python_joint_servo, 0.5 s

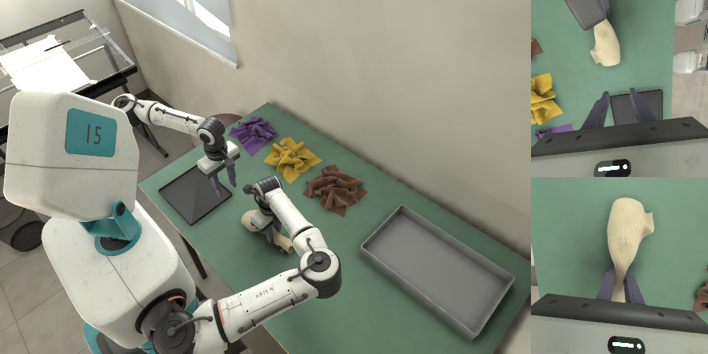R joints 94 23 -101 98 -87 81 -17, 444 -67 29, 0 0 -100, 100 1 0, 19. L joints 105 37 -95 108 103 -90 -20, 422 136 132, 0 0 -100, -100 0 0, 48. Torso joints 274. Base. Camera 82 -532 1025, 40 52 -76, 74 -67 -7
right.servo_j([1.645, 0.404, -1.759, 1.703, -1.523, 1.407, -0.291])
right.gripper.move(0.019)
left.servo_j([1.835, 0.644, -1.658, 1.877, 1.793, -1.578, -0.342])
left.gripper.move(0.048)
torso.move(0.274)
base.move(0.000, 0.000, 0.000)

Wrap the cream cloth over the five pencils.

right.servo_j([1.645, 0.407, -1.760, 1.708, -1.524, 1.406, -0.289])
right.gripper.move(0.059)
